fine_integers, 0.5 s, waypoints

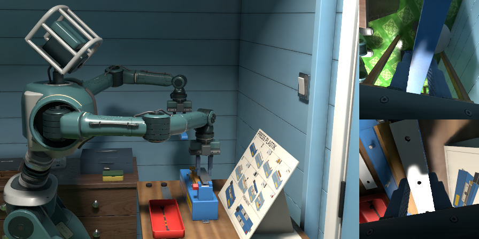R 552 -65 906, 1 -1 -100, 100 -1 1, 31. L 519 406 972, 0 -1 -100, 100 -1 0, 25. Base. Camera 230 -1763 1477, 13 97 -21, 99 -13 2
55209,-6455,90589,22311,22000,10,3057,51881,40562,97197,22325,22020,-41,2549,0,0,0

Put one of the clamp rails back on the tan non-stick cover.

55217,-6437,89732,22304,22004,11,0,51866,40550,97313,22324,22020,-32,14,-19,-3,-3
